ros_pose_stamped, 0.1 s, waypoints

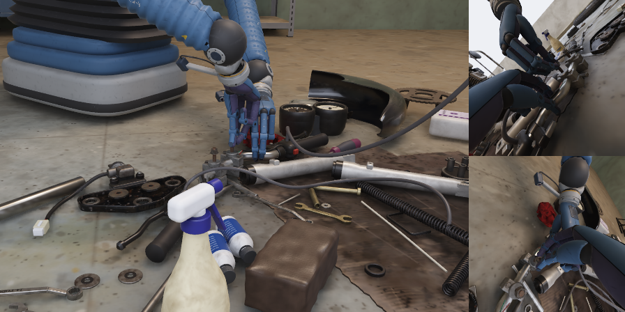R 754 -288 88, -3 -11 -99, -1 99 -11, 5, tips 10 31 144, 24 54 142, 7 48 139, -9 32 65. L 774 -213 34, 26 -35 -90, -57 70 -44, 18, tips 16 -27 145, 23 -61 143, 8 -59 143, -9 -36 58. Camera 1291 -1135 442, -50 79 -37, 84 54 3
right_pose: {position: {x: 0.7539, y: -0.2881, z: 0.0882}, orientation: {x: 0.005, y: -0.998, z: 0.054, w: 0.014}}
right_gripper: {position: 0.0053}
right_thumb: {thumb_x: 0.0103, thumb_y: 0.0309, thumb_z: 0.1438}
right_index: {index_x: 0.0240, index_y: 0.0540, index_z: 0.1417}
right_middle: {middle_x: 0.0066, middle_y: 0.0484, middle_z: 0.1393}
right_ring: {ring_x: -0.0086, ring_y: 0.0319, ring_z: 0.0651}
left_pose: {position: {x: 0.7745, y: -0.2134, z: 0.0335}, orientation: {x: -0.323, y: 0.919, z: -0.215, w: 0.066}}
left_gripper: {position: 0.0183}
left_thumb: {thumb_x: 0.0156, thumb_y: -0.0267, thumb_z: 0.1450}
left_index: {index_x: 0.0230, index_y: -0.0615, index_z: 0.1430}
left_middle: {middle_x: 0.0076, middle_y: -0.0587, middle_z: 0.1427}
left_ring: {ring_x: -0.0087, ring_y: -0.0359, ring_z: 0.0576}

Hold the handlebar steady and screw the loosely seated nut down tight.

right_pose: {position: {x: 0.7554, y: -0.2854, z: 0.0882}, orientation: {x: -0.249, y: -0.967, z: 0.054, w: 0.027}}
right_gripper: {position: 0.0000}
right_thumb: {thumb_x: 0.0184, thumb_y: 0.0414, thumb_z: 0.1438}
right_index: {index_x: 0.0219, index_y: 0.0469, index_z: 0.1393}
right_middle: {middle_x: 0.0064, middle_y: 0.0478, middle_z: 0.1387}
right_ring: {ring_x: -0.0086, ring_y: 0.0335, ring_z: 0.0608}
left_pose: {position: {x: 0.7722, y: -0.2148, z: 0.0311}, orientation: {x: -0.318, y: 0.921, z: -0.214, w: 0.070}}
left_gripper: {position: 0.0041}
left_thumb: {thumb_x: 0.0159, thumb_y: -0.0570, thumb_z: 0.1409}
left_index: {index_x: 0.0202, index_y: -0.0379, index_z: 0.1328}
left_middle: {middle_x: 0.0058, middle_y: -0.0454, middle_z: 0.1364}
left_ring: {ring_x: -0.0087, ring_y: -0.0352, ring_z: 0.0580}
